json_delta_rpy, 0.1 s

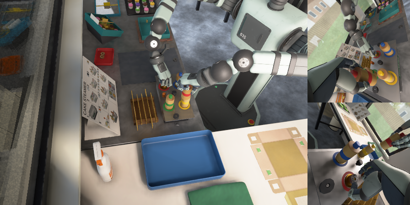R 532 -91 111, -1 0 -100, 1 100 0, 17, tips 14 19 90, 14 60 91, 6 37 62, -8 34 55. L 538 64 231, 1 0 -100, -47 88 0, 28, tips 13 -18 104, 21 -59 105, 5 -58 105, -9 -36 47. Base. Camera 968 436 929, -33 -46 -82, -84 54 4

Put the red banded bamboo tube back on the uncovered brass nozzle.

{"right": {"position": {"x": 1.2, "y": 0.5, "z": 0.1}, "grip": 0.10, "thumb": {"thumb_x": 1.0, "thumb_y": 4.0, "thumb_z": 0.0}, "index": {"index_x": 1.0, "index_y": -4.0, "index_z": 0.0}}, "left": {"grip": 0.16}}
